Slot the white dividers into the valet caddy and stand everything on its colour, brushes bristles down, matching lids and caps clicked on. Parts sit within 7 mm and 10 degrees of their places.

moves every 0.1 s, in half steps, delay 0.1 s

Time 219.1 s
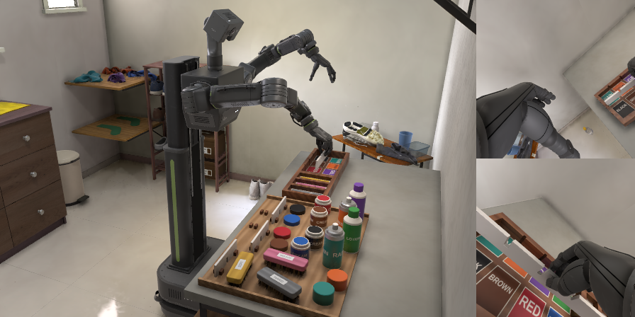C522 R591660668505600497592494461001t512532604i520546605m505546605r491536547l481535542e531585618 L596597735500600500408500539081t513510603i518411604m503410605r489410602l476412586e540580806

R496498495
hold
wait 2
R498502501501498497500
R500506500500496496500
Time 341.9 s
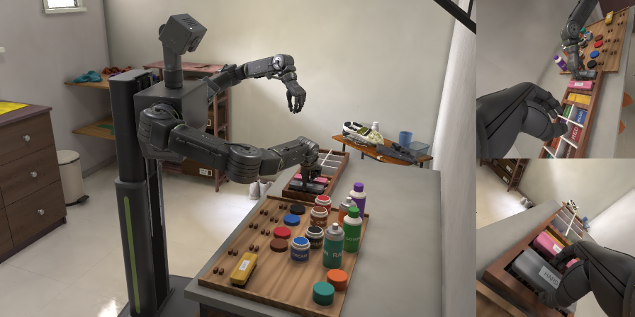C522 R564665603502600502540497592047t513509605i520569606m506569605r492534553l482532548e504614527 L557615671500600499448501586015t513475605i520447605m505446605r491466555l482467550e490592735

R483428473
R475434456500502500500
R470452446500506500500l500501501e473468448
R465470435500520500500
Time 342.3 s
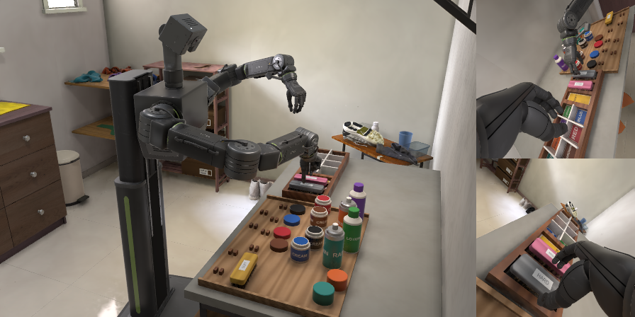C522 R562656600502600502540497591053t513506605i520572605m506572605r492534555l482532549e503609523 L557615672500600499448501586015t513475605i520447605m505446605r491466555l482467550e490592735

R461482426500536500500
R452492408500548500500
R441498389501554502500
R434502374501554502500
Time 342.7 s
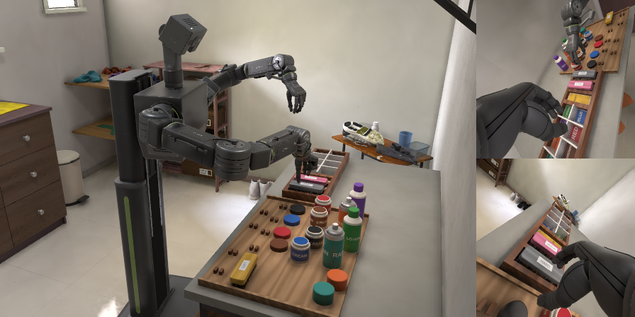C522 R557652589502600502554497584053t513506605i520572605m506572605r492534555l482533550e495605511 L557615671500600499448501586015t513475605i520447605m505446605r491466555l482467550e490592735

R431504369499552503500
R431506367499550503500
R431506367499550503500e382490432
R431506367499550503500
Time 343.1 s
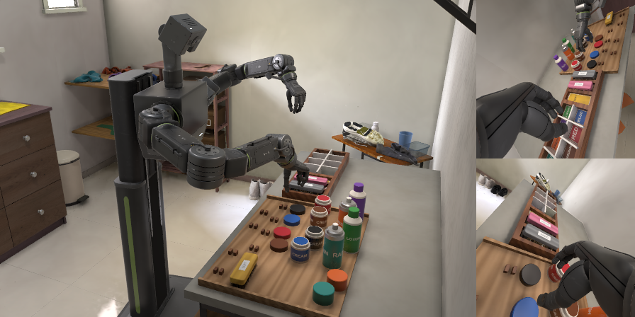C522 R545653566502600501578497562053t513506605i520572605m506572605r492534555l482533550e473604494 L557615671500600499448501586015t513475605i520447605m505446605r491466555l482467550e490592735

R431506367499550503500
R431506367499550503500
R431508367499550503500
R431508367499550503500
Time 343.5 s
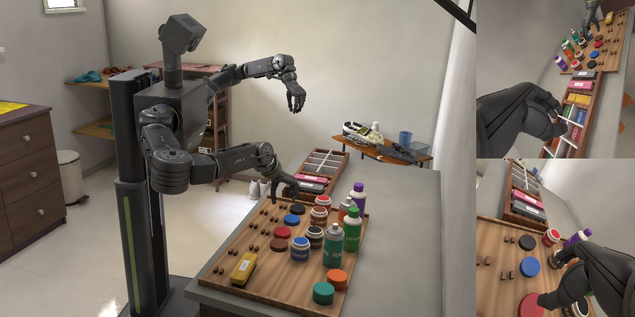C522 R536653547502600501591498541053t513506605i520572605m506572605r492534555l482533550e457603487 L557615671500600499448501586015t513475605i520447605m505446605r491466555l482467550e490592735

R431506367498550501500
R431506367498548501500
R431506367499550503500
R431506367499550503500
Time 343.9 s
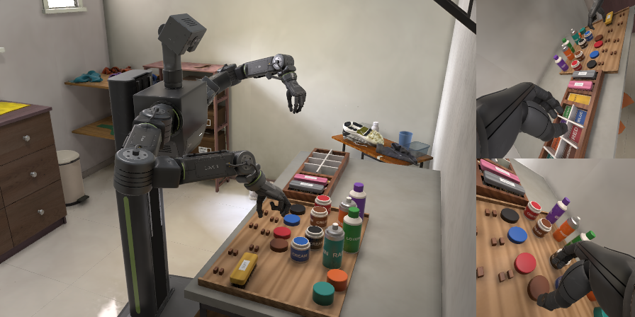C522 R525655526502600500599498514053t513506605i520572605m506572605r492534555l482533550e436601485 L557615671500600499448501586015t513475605i520447605m505446605r491466555l482467550e490592735

R432506371499552503500
R437506381498554501500
R443508394498554501500
R453508414500544500500e452496511
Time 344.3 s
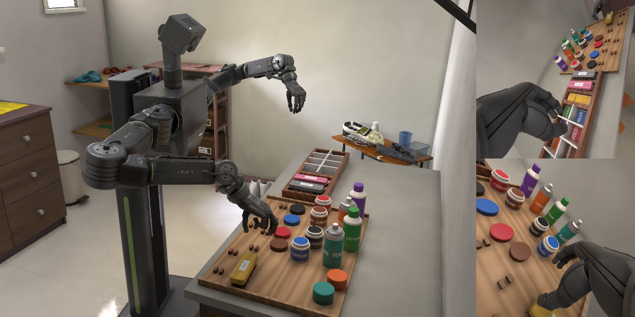C522 R514656505501600500599499486053t513506605i520572605m506572605r492534555l482533550e420598487 L557615671500600499448501586015t513475605i520447605m505446605r491466555l482467550e490592735

R462510429500528500500e462500509
R469514444500514500500
R475518452
R481516469
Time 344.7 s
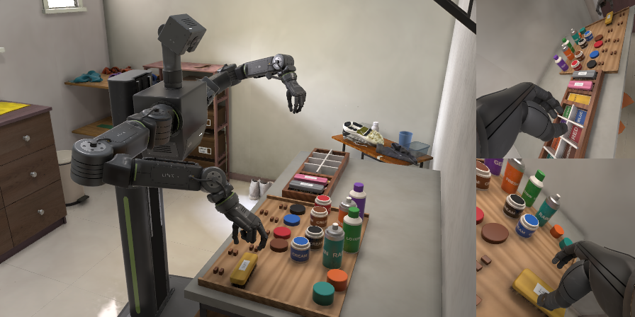C522 R507658491501600500594499467053t513506605i520572605m506572605r492534555l482533550e411597489 L557615671500600499448501586015t513475605i520447605m505446605r491466555l482467550e490592735

R490510483
hold
hold
hold
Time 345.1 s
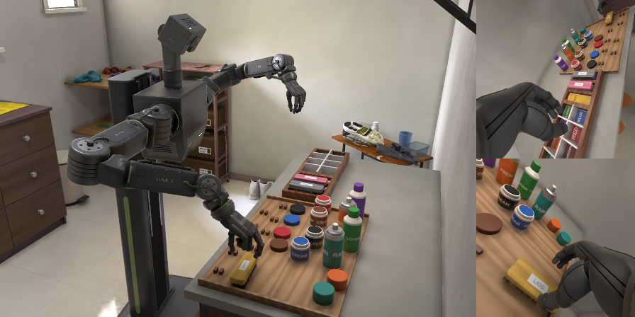C522 R506660488500600500594500466053t513506605i520572605m506572605r492534555l482533550e411597489 L557615671500600499448500586015t513475605i520447605m505446605r491466555l482467550e490592735

hold
hold
hold
R499498503
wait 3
R498514501
R498530501
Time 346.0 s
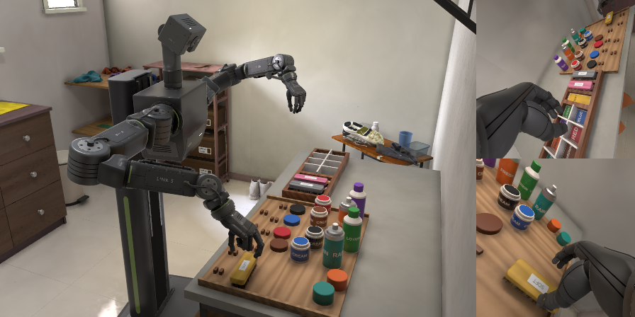C522 R506660488501600500594500466053t513506605i520572605m506572605r492534555l482533550e411597489 L557615671500600499448500586015t513475605i520447605m505446605r491466555l482467550e490592735

R496546502501502502500
R496552502
R498552501
R498546501t500502500i500497500m500497500
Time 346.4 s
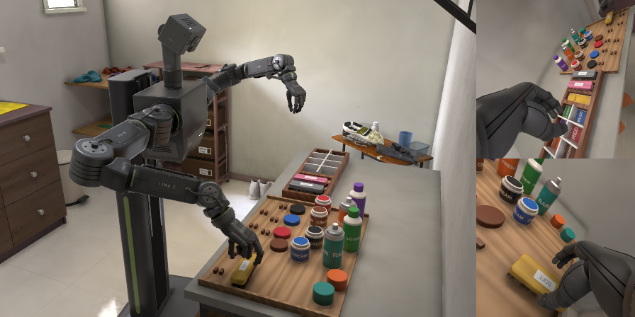C522 R505667488500600500594500466053t513506605i520572605m506572605r492534555l482533550e413597489 L557615671500600499448500586015t513475605i520447605m505446605r491466555l482467550e490592735

R498532501t500504500i500494500m500495500
R498518501m500495500
Rt499504500i500495500m500495500
Rt499504500i500495500m500495500
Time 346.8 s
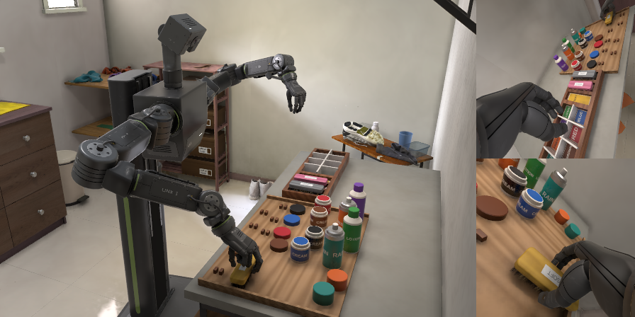C522 R506672488500600500594501466045t513509605i520567605m506567605r492534555l482533550e415598488 L557615671500600499448500586015t513475605i520447605m505446605r491466555l482467550e490592735

R498500501t500504500i500495500m500495500
Rt500504500i500496500m500495500
Rt500500499i500501500m500499500
Rt501508499i500498500m500497499r500500499
Rt501516498i499494499m500494498r500500497l500500498
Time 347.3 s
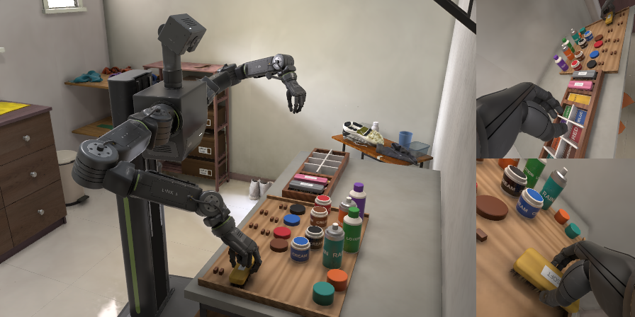C522 R506672488500600500594500465039t512511604i520563605m506563606r492534555l482533550e415598488 L557615671500600499448501586015t513475605i520447605m505446605r491466555l482467550e490592735

Rt501521496i499491498m499491497l501500498
Ri499491498
Rt501520496i499489498m499489497r500500498l501500498
R500490504m500489497r500500498
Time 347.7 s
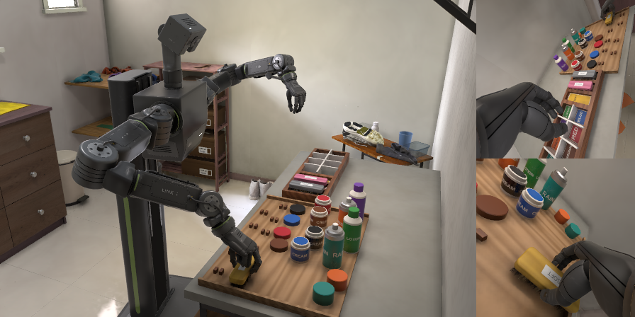C522 R506672488500600500594500465036t513514604i519563605m505562605r492534553l483533548e415598488 L557615671500600499448500586015t513475605i520447605m505446605r491466555l482467550e490592735

R502474510r500500498l500500498
R511462528
R523458549r499500498l500500498
R532462569500490500500
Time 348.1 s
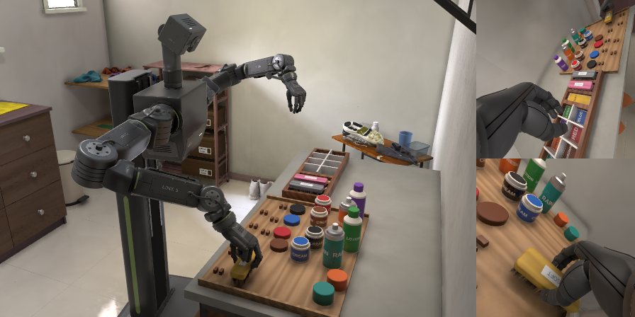C522 R507668492500600500594500465036t513514605i519562605m505562605r492534550l483533546e415598488 L557615671500600500448500586015t513475605i520447605m505446605r491466555l482467550e490592735

R536470576500476500500
R542476589500462500500i500490498r500501498l500501499
R549480603499456498500
R556480619500454500500
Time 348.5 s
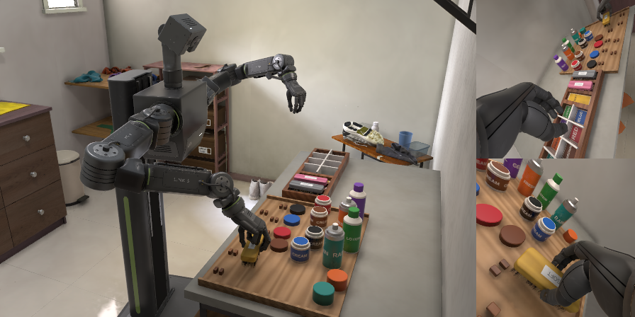C522 R513664503499600500598501478036t513514605i520562605m505562605r492534548l482534544e420599487 L557615671500600500448500586015t513475605i520447605m505446605r491466555l482467550e490592735

R561480630500456500500
R563480634500458500500r500501499l500501499e611514492
R564480636502458499500
R564480636501458497500
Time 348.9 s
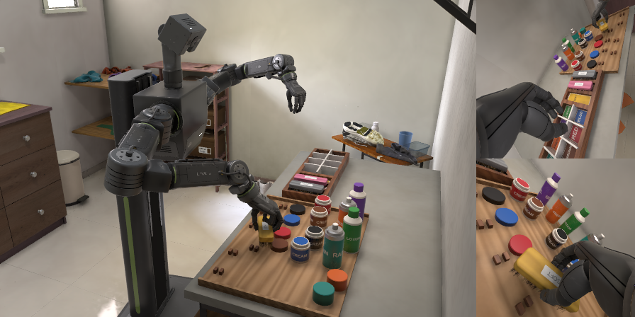C522 R523661523499600500600501502036t512514605i520562605m505562605r492535547l482535543e434602485 L557615671500600500448500586015t513475605i520447605m505446605r491466555l482467550e490592735

R562480636502458499500
R562482636502460499500
R563480634502460499500e632506537
R563480634499460498500e632498546
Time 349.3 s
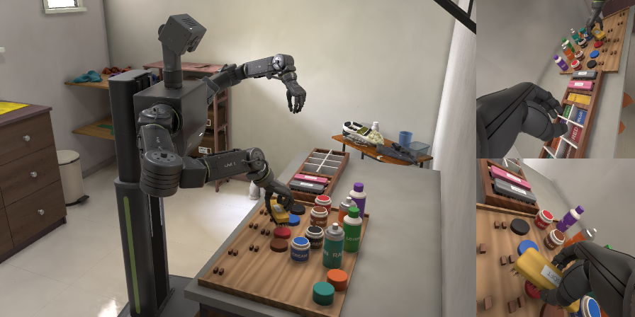C522 R535658548499600500596501528036t513514605i520562605m505562605r492536547l482535543e460604488 L557615671500600500448500586015t513475605i520447605m505446605r491466555l482467550e490592735

R563480634499460498500
R561482635502458499500
R563480634502458499500
R563480634502458499500
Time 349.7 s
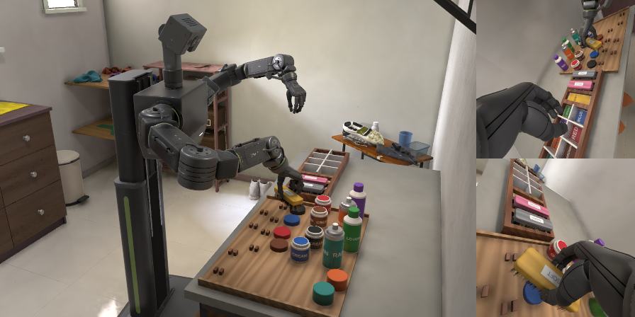C522 R545655569499600500587501549036t512514605i520562605m505562605r492536547l482535543e480603498 L557615671500600500448500586015t513475605i520447605m505446605r491466555l482467550e490592735

R563480634502460499500e606492589
R563480634502460499500e599492597
R563480634501460497500e592494605
R563480634501460497500e585500615
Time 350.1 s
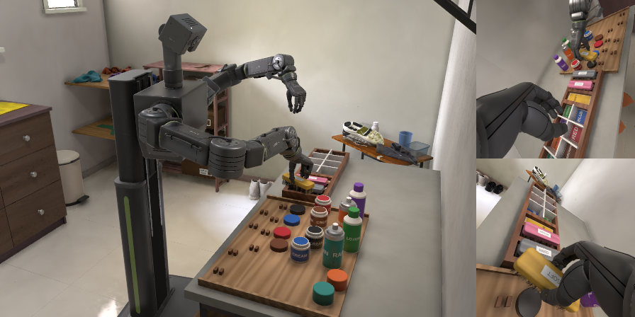C522 R556652591499600500574501567036t512514605i520562605m505562605r492536547l482535543e497602513 L557615671500600500448500586015t513475605i520447605m505446605r491466555l482467550e490592735

R562480632501460497500e579504624
R564482631502458499500e569504631
R562484628502454499500
R556490613502454499500
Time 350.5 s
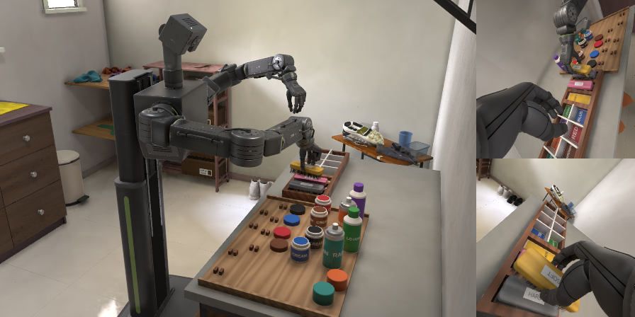C522 R565650610499600499559501581036t512514605i520562605m505562605r492536547l482535543e507602528 L557615672500600500448500586015t513475605i520447605m505446605r491466555l482467550e490592735

R542498589503462496500
R533514571503474496500
R529536561503486496500
R527552552
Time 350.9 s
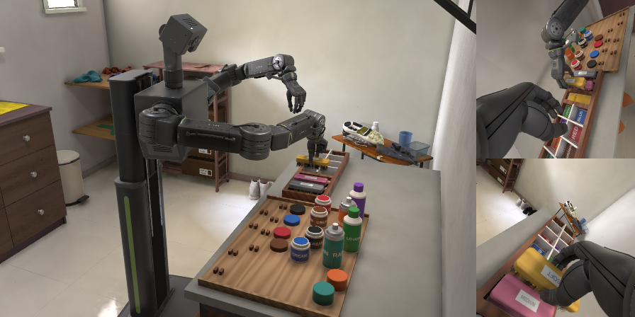C522 R573651627499600500540500592036t512514605i520562605m505562605r492536547l482535543e513606551 L557615671500600499448500586015t513475605i520447605m505446605r491466555l482467550e490592735

R519560535
R510550517
hold
R499512498
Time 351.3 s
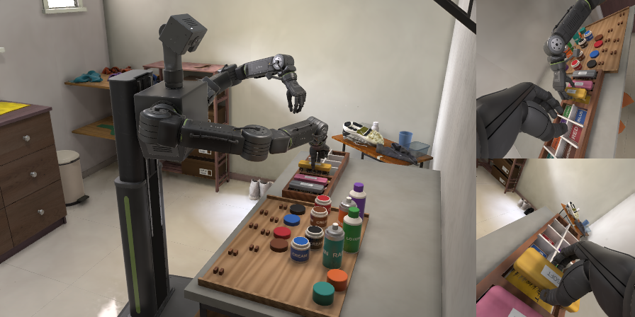C522 R575659632500600500540500592036t512514605i520562605m505562605r492536547l482535543e513611559 L557615672500600499448501585015t513475605i520447605m505446605r491466555l482467550e490592735

R498502496500500500500
hold
hold
hold
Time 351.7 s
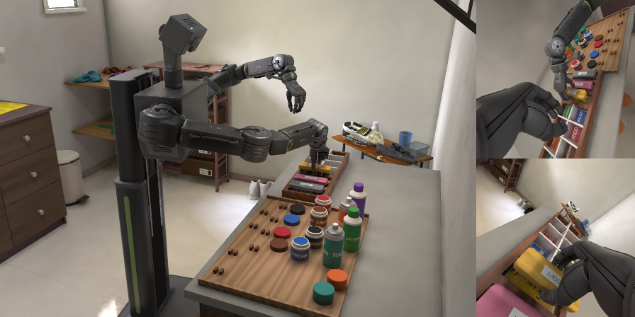C522 R576660632500600500540500592036t512514605i520562605m505562605r492536547l482535543e513611559 L557615671500600499448501586015t513475605i520447605m505446605r491466555l482467550e490592735

hold
hold
R496498495
hold
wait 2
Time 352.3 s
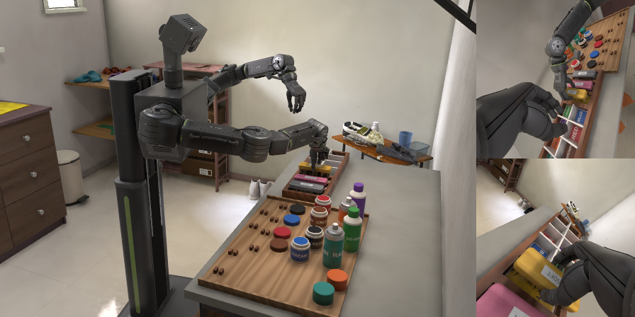C522 R575660631500600500540500592036t512514605i520562605m505562605r492536547l482535543e513611559 L557615671500600499448501586015t513475605i520447605m505446605r491466555l482467550e490592735

hold
R497508499
R498520501
R497530504
R496534502
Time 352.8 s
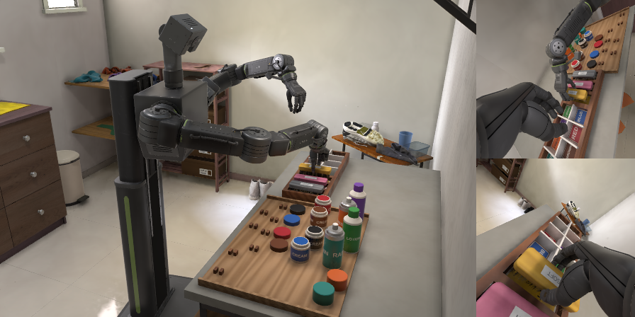C522 R576662631500600500539500592036t512514605i520562605m505562605r492536547l482535543e513612559 L557615671500600499448501586015t513475605i520447605m505446605r491466555l482467550e490592735

R498528501
R497522499t501516497i499492499m500492498
Rt500505500i500497500m500497500
Rt500499500i500501500m500501500
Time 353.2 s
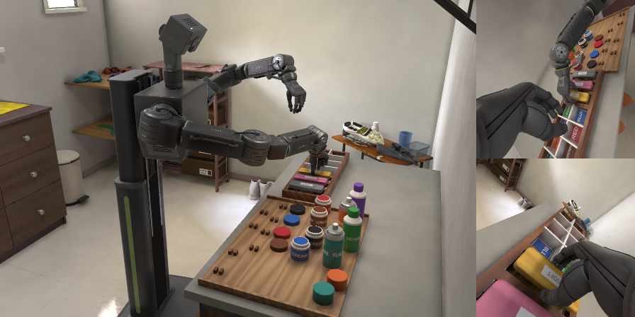C522 R576667632500600500539500592036t512513605i520562605m506562606r492536547l482535543e512615561 L557615671500600499448501586015t513475605i520447605m505446605r491466555l482467550e490592735

R497498499t500499500i500501500m500501500
Rt500499500i500502500m500502500
Rt500498500i500502500m500502500
Rt500496500i500505500m500505500r500500501l500500501
R497498499t500497500r500498503l500500502
Rt500499500r500499505l500499503
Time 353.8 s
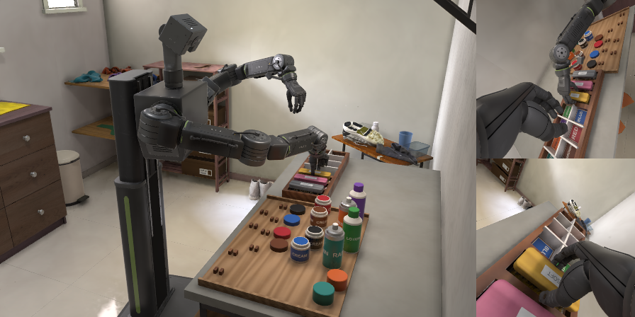C522 R576667632500600500540500592045t512509605i520567605m506567606r492535548l482535543e512615561 L557615671500600499448501586015t513475605i520447605m505446605r491466555l482467550e490592735

Rt500501500r500499503l501498505
Rr500500502l500499503
R497492499r500500502l500500502
R497484499l500500501
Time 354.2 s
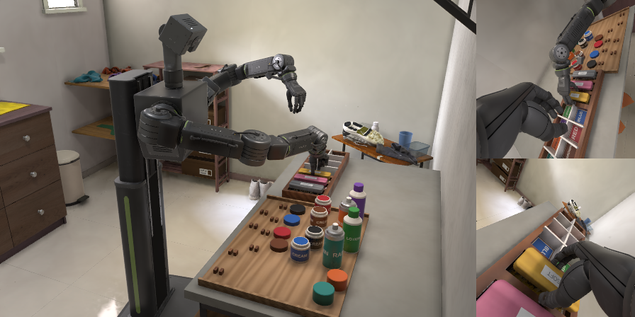C522 R576667632500600500540500592047t512509605i520569605m506569606r492534552l482533548e512615561 L557615671500600499448501586015t513475605i520447605m505446605r491466555l482467550e490592735

R497470499r500500502l500500501e504480498
R496456497r500500502e503472492
R496450497l501500501e503470492
R496450497502500499500r500500502l501499501e503476492
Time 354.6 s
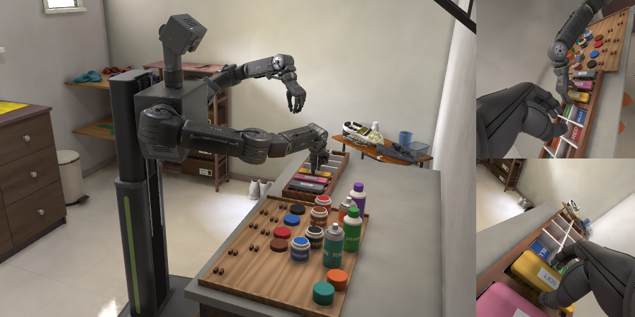C522 R576663632500600500540500592047t512509605i520569605m506569606r492534554l482533549e513613561 L557615672500600499448501586015t513475605i520447605m505446605r491466555l482467550e490592735

R497462499e504482500
hold
hold
hold
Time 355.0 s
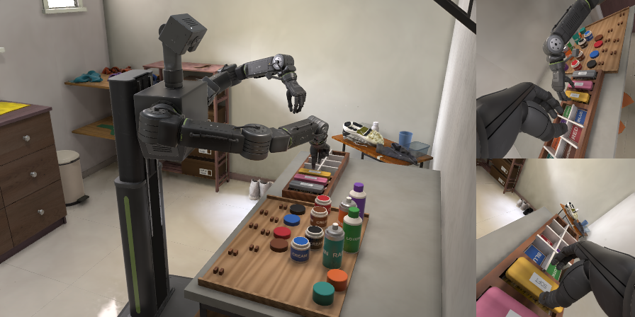C522 R576657632500600501540499592047t512509605i520569605m506569606r492534556l482533550e514609559 L557615671500600499448501586015t513475605i520447605m505446605r491466555l482467550e490592735

hold
B500503504
B501511515
B503522532
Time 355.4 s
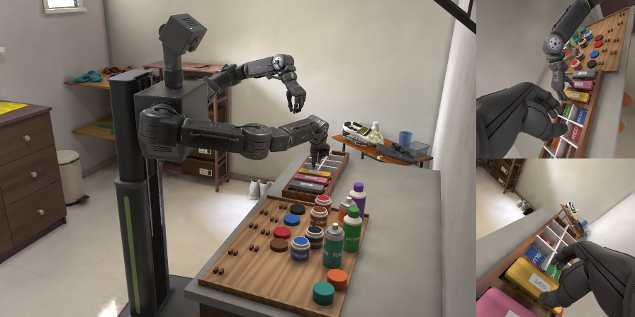C522 R576657632500600501539499592047t512509605i520569605m506569606r492534556l482533550e514609560 L557615672500600500448500585015t513475605i520447605m505446605r491466555l482467550e490592736

B504533548
B504542560
B504547568
B504549572
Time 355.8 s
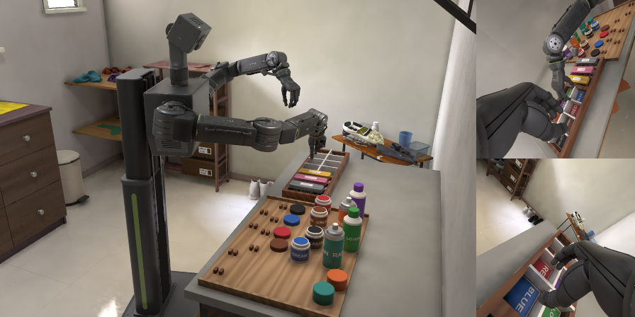C522 R577657667500600501525499597047t512509605i520569605m506569606r492534556l482533550e528609591 L553615704500600500436500577015t513475605i520447605m505446605r491466555l482467550e474592760

B503548571
B503545564
B503537554
B503527540
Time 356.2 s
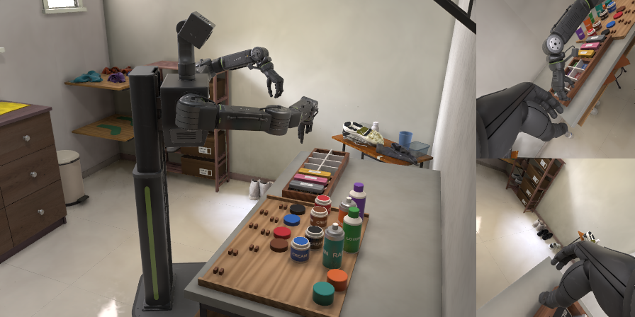C522 R569657713500600501506499600047t512509605i520569605m506569606r492534556l482533550e536609627 L538615744500600499422501563015t513475605i520447605m505446605r491466555l482467550e452592783

B502516524
R499496489
hold
hold
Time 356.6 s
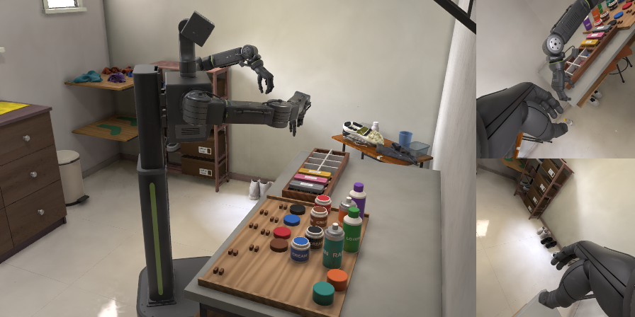C522 R566657727500600501500499600047t512509605i520569605m506569606r492534556l482533550e537609634 L533615756500600499419501558015t513475605i520447605m505446605r491466555l482467550e446592788

hold
hold
hold
hold
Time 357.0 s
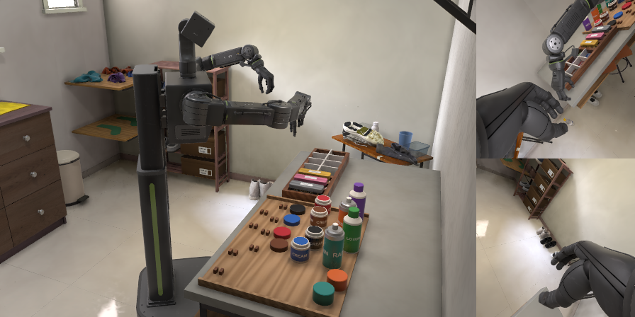C522 R566657726500600501500499600047t512509605i520569605m506569606r492534556l482533550e537609635 L533615755500600499419501558015t513475605i520447605m505446605r491466555l482467550e446592787

hold
R495486480t500498500i500502500m500502500
R494474463500502500500t500493500i500508500m500508500
R490470427500510500500t500490500i500510500m500510500
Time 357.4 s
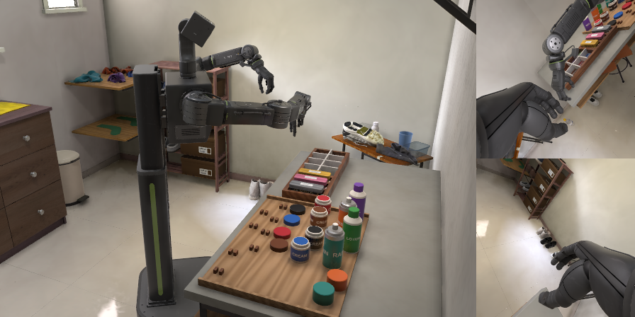C522 R565656726500600501500499600047t512509605i520569605m506569606r492534556l482533550e537609634 L533615755500600500419501558015t513475605i520447605m505446605r491466555l482467550e446592787

R487476393500520500500
R483486366500528500500e527480352
R480494355500532500500e516478346
R478498351501532502500e503478346
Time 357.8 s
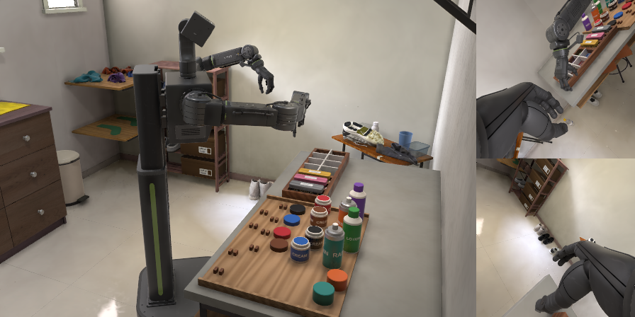C522 R564652712500600501509499600066t512500605i520579605m506579606r492534556l482533550e542606617 L533615755500600499419501558015t513475605i520447605m505446605r491466555l482467550e446592787

R478502351499532503500
R480502350499530503500
R479504348498530501500
R479504348498528501500
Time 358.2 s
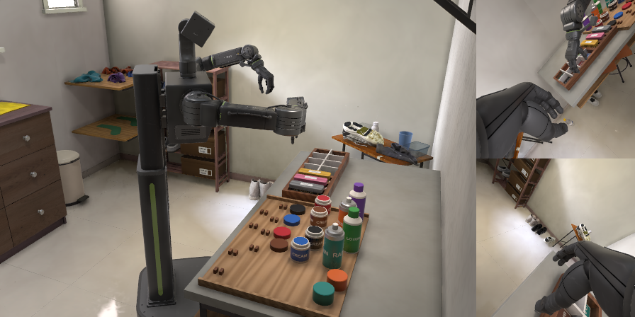C522 R561653689501600501526499596067t512499605i520579605m506579606r492534556l482533550e541603592 L533615755500600499419501558015t513475605i520447605m505446605r491466555l482467550e446592787

R479504348498530501500
R480504350499530503500e435496371
R480504350499530503500e424490372
R480504350498528501500
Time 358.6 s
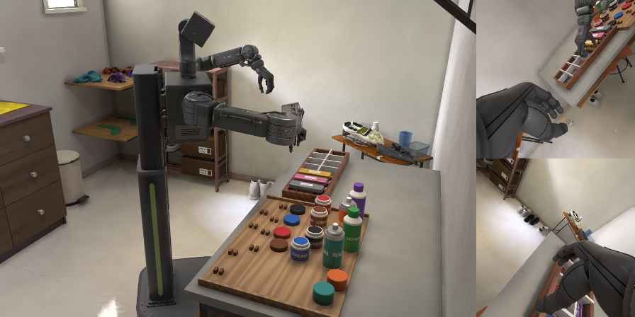C522 R558653662501600501543499590067t512499605i520579605m506579606r492534556l482533550e530603565 L533615755500600499419501558015t513475605i520447605m505446605r491466555l482467550e446592787

R482504349498528501500
R482502349498530501500
R482504349498530501500
R480504350498530501500e375490409
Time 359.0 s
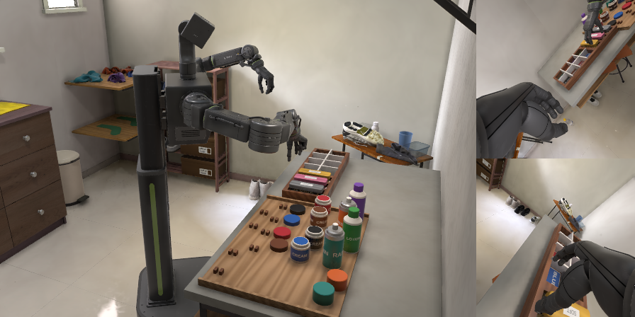C522 R555654638501600501557499582067t512499605i520579605m506579606r492534556l482533550e514602547 L533615755500600499419501558015t513475605i520447605m505446605r491466555l482467550e446593787

R480504350498530501500e372484421
R480504350498530501500
R480506350498530501500
R481504352500530500500
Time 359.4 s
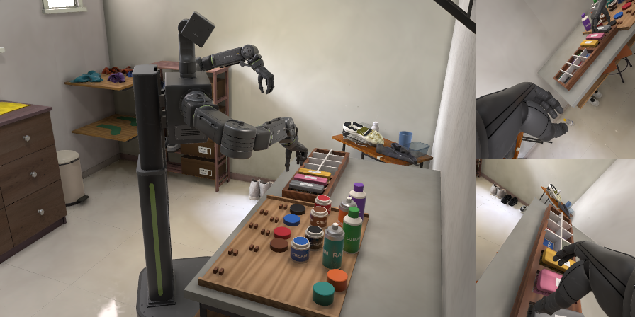C522 R553655617501600501569499573067t512499605i520579605m506579606r492534556l482533550e498600537 L533615755500600499419501558015t513475605i520447605m505446605r491466555l482467550e446592787

R481504352500530500500
R481504352500530500500
R481504352498530501500
R481506356498534501500
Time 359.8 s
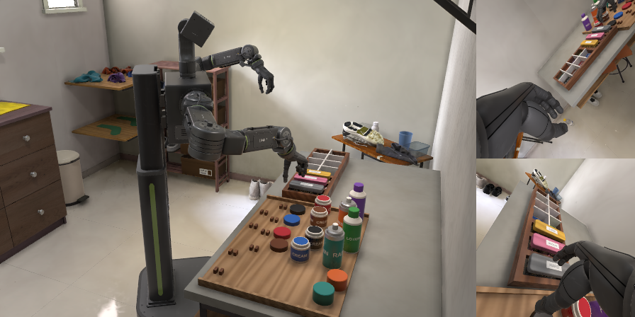C522 R550655594501600501580499560067t512499605i520579605m506579606r492534556l482533550e476599531 L533615755500600499419501558015t513475605i520447605m505446605r491466555l482467550e446592787

R482510365498536501500e413492499
R484520377498530501500e430496502
R486532391498520501500e448500502
R488540419
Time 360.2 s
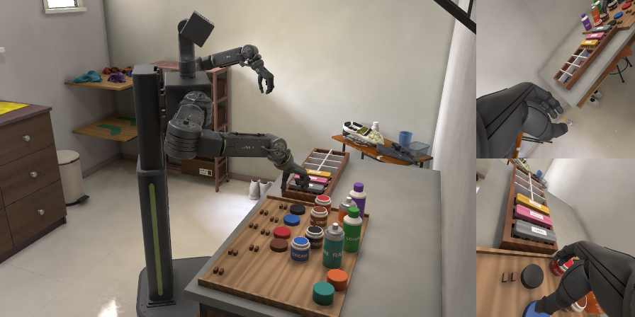C522 R548657572500600501589499545067t512499605i520579605m506579606r492534556l482533550e461597530 L533615755500600499419501558015t513475605i520447605m505446605r491466555l482467550e446592787

R491544449
R494532474
hold
hold
